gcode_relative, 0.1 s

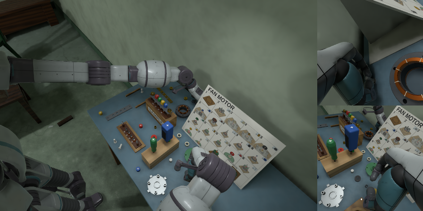R 534 -360 200, -30 7 -95, 77 61 -20, 8, tips 24 38 133, 26 78 136, 9 54 92. L 900 -36 12, 21 9 -97, -36 93 0, 0, tips 24 -43 133, 27 -70 135, 9 -54 89. Base. Camera 286 -554 999, 32 53 -79, 84 -55 -2

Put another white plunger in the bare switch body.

T2 G91 G1 X-0.6 Y1.3 Z7.3 A0.0 B0.0 C0.0 S0.5
